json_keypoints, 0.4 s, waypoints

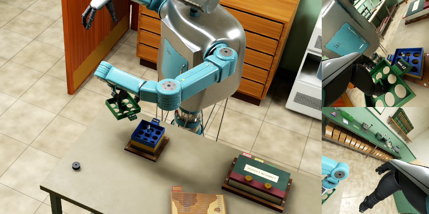R 470 -51 517, 0 0 -100, 100 0 0, 96, tips 15 -12 123, 21 106 124, 4 106 125. L 403 77 174, 1 0 -100, 100 4 1, 60, tips 16 -10 124, 21 -84 125, 4 -85 125. Base. Camera 1111 1349 1530, -41 -60 -68, -86 50 9
{"right": {"points": [470.2, -51.5, 636.8, 411.8, -51.3, 517.0, 527.8, -51.1, 516.6], "thumb": [15.0, -12.0, 123.1], "index": [21.2, 105.6, 124.3], "middle": [4.0, 106.3, 125.3]}, "left": {"points": [402.0, 76.9, 294.2, 443.1, 79.0, 174.6, 363.2, 75.8, 173.8], "thumb": [15.5, -9.6, 124.3], "index": [20.8, -84.3, 125.3], "middle": [3.7, -84.7, 125.2]}, "base": [0.0, 0.0, 0.000]}

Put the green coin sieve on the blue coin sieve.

{"right": {"points": [470.2, -51.2, 636.7, 411.8, -51.2, 516.9, 527.8, -51.0, 516.5]}, "left": {"points": [394.7, 100.0, 297.0, 421.6, 118.0, 177.0, 367.4, 82.3, 177.0], "thumb": [16.4, -36.6, 120.3], "index": [20.8, -67.4, 123.2], "middle": [4.7, -73.7, 123.2]}}
